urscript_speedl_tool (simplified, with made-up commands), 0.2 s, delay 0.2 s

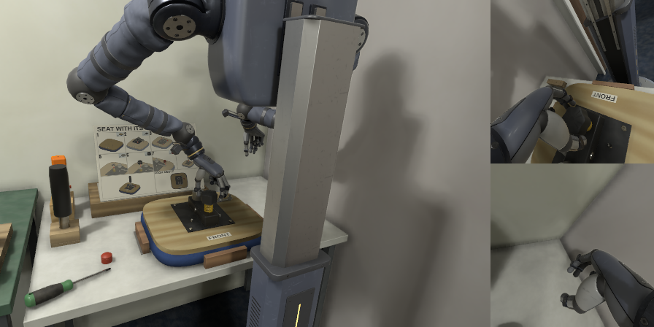R 51 368 1286, 0 100 0, 45 0 89, 41, tips 15 19 124, 24 75 125, 6 75 125, -10 40 66, -22 39 59. L -83 426 926, -1 100 -1, -98 0 20, 62, tips 15 -8 125, 24 -85 126, 6 -85 125, -10 -41 66, -22 -39 60. Base. Camera 589, 3 31 95, 100 -8 0

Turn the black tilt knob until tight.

right: speedl(in_tool([0.000, 0.000, 0.000, 0.00, 0.00, 0.00]), a=5)
right: rq_move(148)
right: set_thumb([0.000, 0.000, 0.000])
right: set_index([0.000, 0.000, 0.000])
right: set_middle([0.000, 0.000, 0.000])
right: set_ring([0.000, 0.000, 0.000])
right: set_little([0.000, 0.000, 0.000])
left: speedl(in_tool([0.001, -0.008, -0.004, 0.02, 0.02, -1.55]), a=5)
left: rq_move(91)
left: set_thumb([0.000, 0.000, 0.000])
left: set_index([0.000, 0.000, 0.000])
left: set_middle([0.000, 0.000, 0.000])
left: set_ring([0.000, 0.000, 0.000])
left: set_little([0.000, 0.000, 0.000])
set_base([0.000, 0.000, 0.00])
